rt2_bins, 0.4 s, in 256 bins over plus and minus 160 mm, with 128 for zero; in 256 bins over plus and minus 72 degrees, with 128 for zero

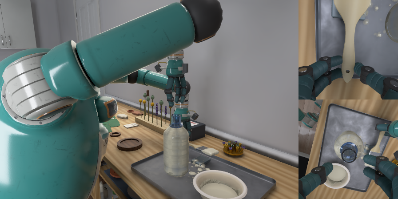R 407 53 284, 0 -1 -100, 70 71 0, 50, tips 0 -34 145, 12 33 147, -12 33 146. L 482 188 71, -4 -9 -100, -88 -47 8, 16, tips 0 16 145, 12 -16 146, -12 -16 146. Base. Camera 160 -648 447, 21 96 -21, 98 -22 -3

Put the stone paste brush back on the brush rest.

0 128 128 128 128 128 128 154 128 128 128 128 128 128 128 128 128 134 124 95 132 124 125 253 128 128 128 128 128 128 128 128 128 128 128 128
